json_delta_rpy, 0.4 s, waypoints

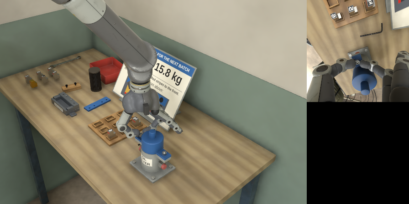R 555 -328 103, 0 0 -100, 91 -41 0, 8, tips 0 -17 158, 30 116 164, 0 15 160, -30 120 161. Base. Camera -11 -1001 818, 56 61 -56, 74 -68 0

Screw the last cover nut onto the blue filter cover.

{"arm": {"position": {"x": -1.4, "y": 1.2, "z": -0.1}, "rotation": {"roll": -0.1, "pitch": 0.0, "yaw": 46.5}, "grip": 0.00, "thumb": {"thumb_x": 0.0, "thumb_y": 4.5, "thumb_z": 0.0}, "index": {"index_x": 0.0, "index_y": 8.6, "index_z": -7.4}, "middle": {"middle_x": 0.0, "middle_y": -3.5, "middle_z": 0.0}, "ring": {"ring_x": 0.0, "ring_y": 5.2, "ring_z": -4.2}}, "base": {"forward": 0.1, "left": 0.0, "turn_left": 0.0}}
